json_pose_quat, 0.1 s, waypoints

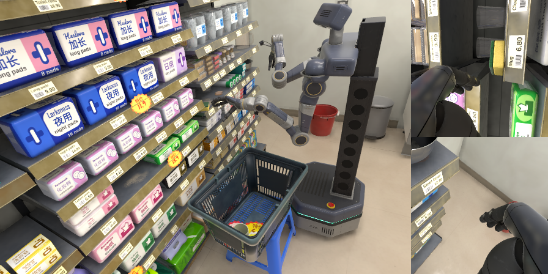R 478 -344 942, 18 15 -97, 19 -98 -11, 96, tips 15 -12 123, 21 106 124, 4 106 125, -13 107 122, -28 104 102. L 536 363 911, 69 57 -45, -72 53 -44, 96, tips 15 12 123, 21 -104 125, 4 -106 125, -12 -107 122, -28 -104 102. Camera -108 1431 1508, 50 -70 -51, -85 -51 -14
{"right": {"position": [0.478, -0.344, 0.942], "rotation": [0.065, -0.989, -0.089, -0.094], "gripper": 0.096, "thumb": [0.015, -0.012, 0.123], "index": [0.021, 0.106, 0.124], "middle": [0.004, 0.106, 0.125], "ring": [-0.013, 0.107, 0.122], "little": [-0.028, 0.104, 0.102]}, "left": {"position": [0.536, 0.363, 0.911], "rotation": [0.524, -0.483, 0.701, 0.044], "gripper": 0.096, "thumb": [0.015, 0.012, 0.123], "index": [0.021, -0.104, 0.125], "middle": [0.004, -0.106, 0.125], "ring": [-0.012, -0.107, 0.122], "little": [-0.028, -0.104, 0.102]}}

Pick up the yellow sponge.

{"right": {"position": [0.477, -0.345, 0.942]}, "left": {"position": [0.554, 0.332, 0.908], "rotation": [0.515, -0.426, 0.741, 0.066], "thumb": [0.015, 0.012, 0.124], "index": [0.021, -0.106, 0.125], "ring": [-0.012, -0.106, 0.122]}}
